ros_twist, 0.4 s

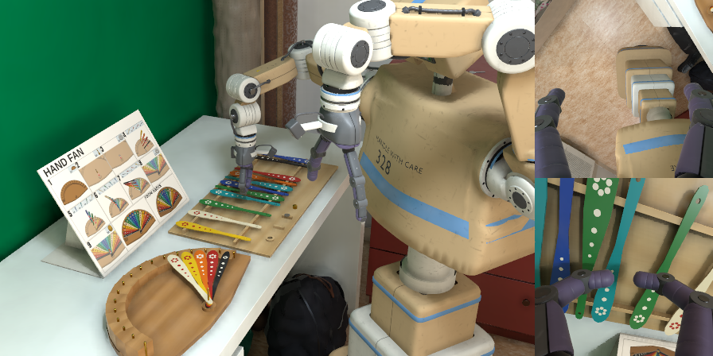R 200 -565 776, 1 1 -100, 59 81 1, 18, tips 0 -18 130, 0 17 130. L 373 167 1168, 0 0 -100, 0 -100 0, 126, tips 0 75 146, 0 -74 147. Base. Camera 887 960 1678, -39 -80 -46, -90 45 0

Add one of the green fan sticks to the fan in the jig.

right_twist: {linear: {x: -0.065, y: -0.067, z: -0.011}, angular: {x: -0.01, y: 0.01, z: -0.51}}
right_gripper: {position: 0.018}
right_thumb: {thumb_x: 0.000, thumb_y: 0.000, thumb_z: 0.000}
right_index: {index_x: 0.000, index_y: 0.000, index_z: 0.000}
left_twist: {linear: {x: 0.001, y: 0.001, z: -0.001}, angular: {x: 0.00, y: 0.00, z: 0.00}}
left_gripper: {position: 0.126}
left_thumb: {thumb_x: 0.000, thumb_y: 0.000, thumb_z: 0.000}
left_index: {index_x: 0.000, index_y: 0.000, index_z: 0.000}
cmd_vel: {linear: {x: 0.000, y: 0.000}, angular: {z: 0.000}}
